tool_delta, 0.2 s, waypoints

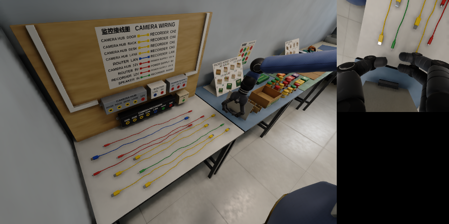R 482 706 785, -15 99 -5, -76 -8 64, 24, tips 0 -24 159, 15 22 160, -15 22 160. Base. Camera 822, 4 68 74, 100 -6 0

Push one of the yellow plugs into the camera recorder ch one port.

R511518529500499501499t500500499i500500500m500500500 B500500500
